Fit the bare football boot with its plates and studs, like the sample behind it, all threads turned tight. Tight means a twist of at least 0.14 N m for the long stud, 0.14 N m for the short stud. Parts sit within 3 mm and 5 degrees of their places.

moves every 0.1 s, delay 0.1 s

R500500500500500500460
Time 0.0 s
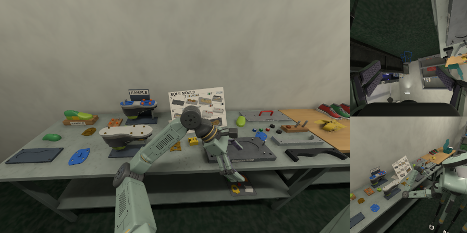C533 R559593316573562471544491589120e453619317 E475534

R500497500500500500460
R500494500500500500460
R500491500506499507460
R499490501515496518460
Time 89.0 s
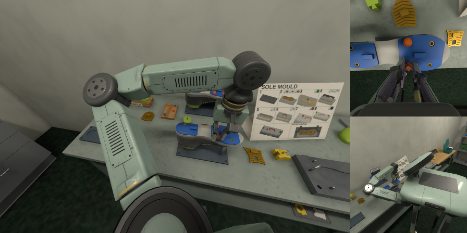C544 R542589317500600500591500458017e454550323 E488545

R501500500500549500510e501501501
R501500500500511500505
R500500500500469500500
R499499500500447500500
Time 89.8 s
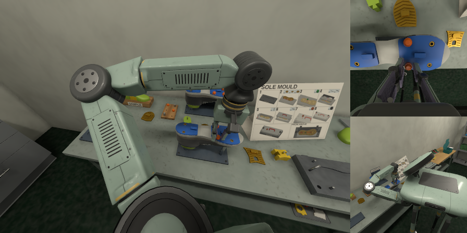C544 R542589317499600500600501500021e452541317 E488545

R500500500500532500500
R500500500500553500500e506528516
R500500501500558500500e504517509
R501500501499557500500e500502501
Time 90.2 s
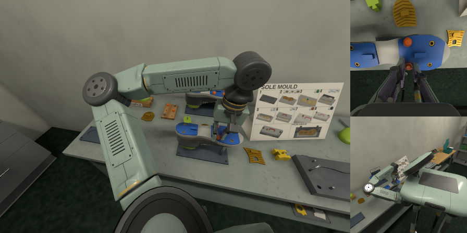C544 R542589317499600500595501468017e454549322 E488545

R501500501499550500510e500501501
R501500500500510499505
R501500500501470499500
R499500500500447500500
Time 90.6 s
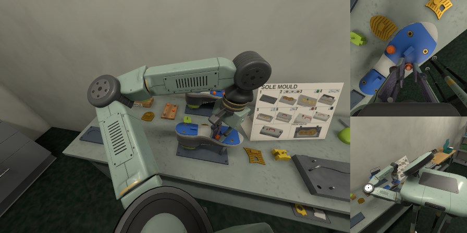C544 R542589317500600500562500422022e454549322 E488545

R500499500500443500500e496481488
R500500500500442500500e499494496
R500500500500450500478e500499499
R500500500500489500500
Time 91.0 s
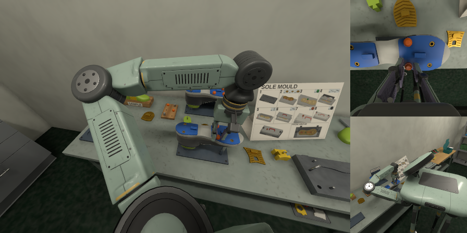C544 R542589317499600500600501500021e453541318 E488545

R500500500500531500500
R500500500500552500500e506525515
R500500500500558500500e503516509
R500500500500558499500e500503501
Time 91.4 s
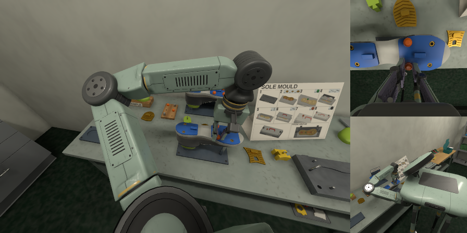C544 R542589317499600500591501459017e454549322 E488545

R500500500499554500500e501505503
R501500500499535500500
R501500500499514500500
hold
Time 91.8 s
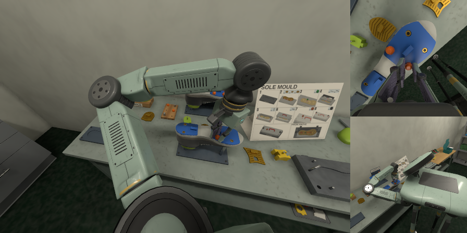C544 R542590317499600500550500413017e455551323 E488545

hold
R501500500500476500510
R501500500501453500505
R500500500501443500500e492467480
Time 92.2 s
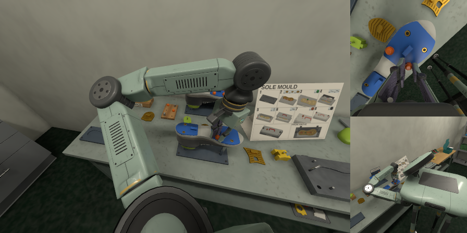C544 R542590317499600500568500427020e454546321 E488545

R500499500500443499500e494481487
R499499500500442499500e497495495
R500500500500450500478e499500500
R500501500500489500500
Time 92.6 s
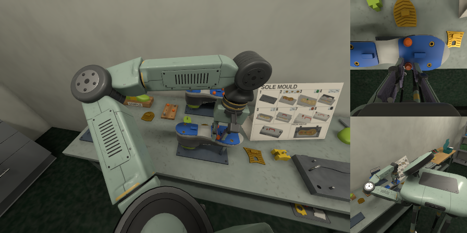C544 R542589317500600500600500490022e453541317 E488545

R500500500500532500500
R500500500500553500500e506526515
R500500500500557500500e504516509
R500500500500558500500e501506503
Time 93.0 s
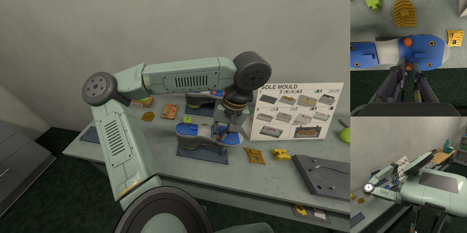C544 R542589317499600500591501459017e454549322 E488545

R501500500499550500510e501501501
R501500500500510500505
R500500500500469500500
R499499500500447500500
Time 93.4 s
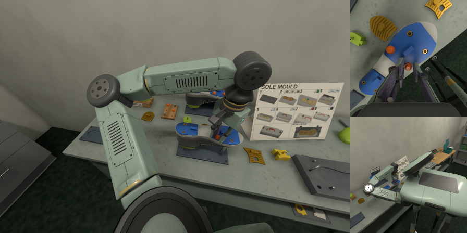C544 R542590317499600500568501427022e453546320 E488545

R500499500500443500500e496481488
R500500500500443500500e498494496
R500501500500450500478e499499499
R500500500500490500500
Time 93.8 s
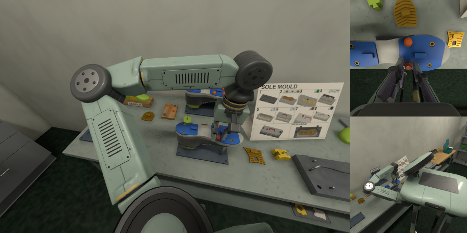C544 R542589317499600500600501491022e453541317 E488545

R500500500500532500500
R500500500500553499500
R500500500500557499500e504519510
R500500500500556500500e501502501
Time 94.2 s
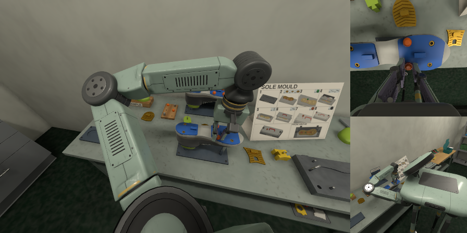C544 R542589317500600500590500457017e454550322 E488545

R501500500500548500510e500498499
R501499500500511500505
R501499500500469500500
R499500500500447500500
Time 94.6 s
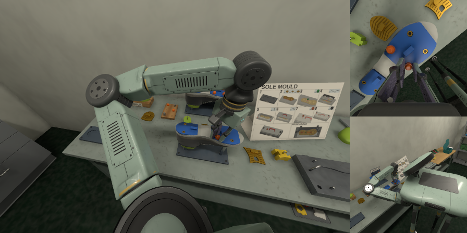C544 R542589317500600500562500422021e454548322 E488545

R500500500500442500500e496482489
R500500500500442500500e498492495
R500500500500451500478e499497498
R499500500500489500500
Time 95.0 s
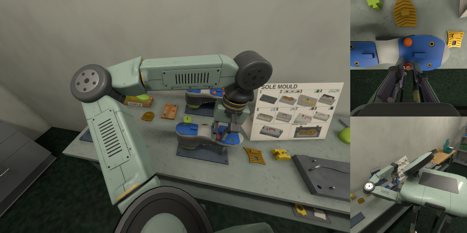C544 R542589317499600500600501500021e452540317 E488545

R500500500500532500500
R500500500500554500500
R500500500500557500500e504517510
R500500500500558500500e500504502
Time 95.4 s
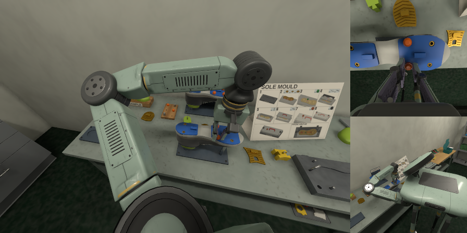C544 R542589317499600500595501468017e454548322 E488545

R500500500499549500510e499500500
R501500500499511500505
R501500500500469500500
R500499500501447500500
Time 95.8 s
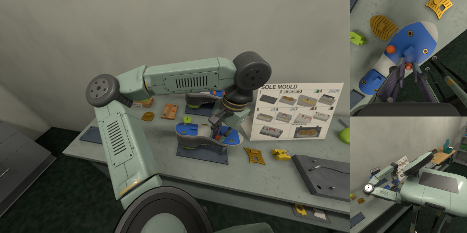C544 R542590317499600500568500426022e454546320 E488545

R499500500501442500500e495482488
R499500500500444499500e498498497
R500500501500452499478e499505502
R500500500500489500500
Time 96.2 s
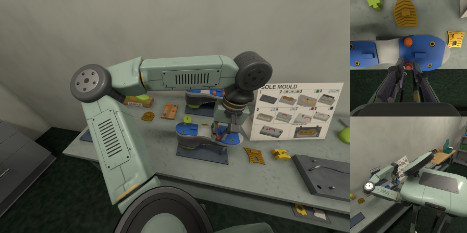C544 R542589317500600500600500499021e452542318 E488545

R500500500500531500500
R500500500500553500500e505523513
R500500500500558500500e505516509
R500500500500556500500e502505503
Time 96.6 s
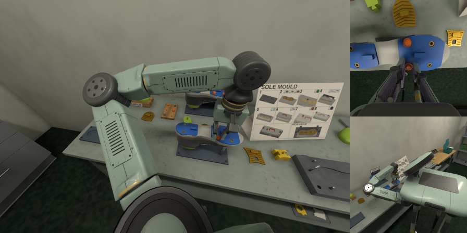C544 R542589317500600500591500458017e454550322 E488545

R500500500499549500510e502505503
R500500500500510500506
R500500500500469500500
R500499500500447500500
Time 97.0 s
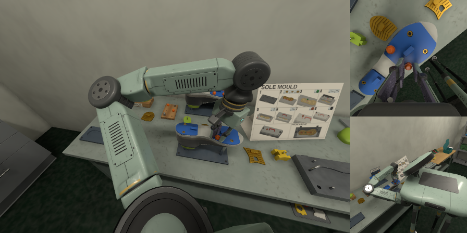C544 R542590317500600500563500422023e454550322 E488545

R500499500500443500500e496476486
R500500500500443500500e498487492
R500500500500450500477e500499499
R500500500500489500500
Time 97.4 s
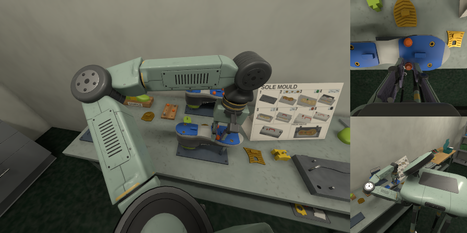C544 R542589317499600500600501499022e453541317 E488545

R500500500500531500500
R500500500500553500500
R500500500500558500500e504518510
R500500500499557500500e500500500
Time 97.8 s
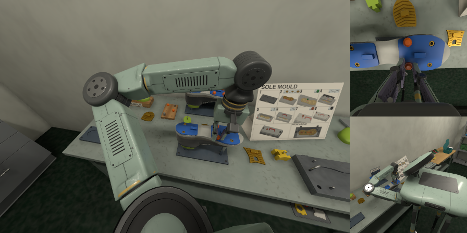C544 R542589317499600500595501468017e454549322 E488545

R501500500499550500510e501501501
R501500500500510500505
R500500500500470499500
R499500500500447500500e492469481
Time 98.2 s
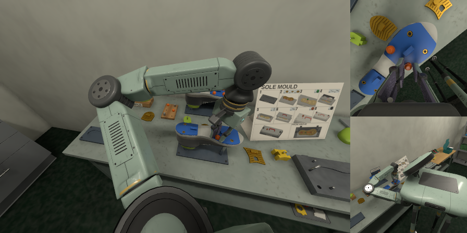C544 R542589317499600500563500422022e455549322 E488545

R500500500500442500500e495475485
R500500500500442500500e498487492
R500500500500451500478e499501500
R500500500500489500500
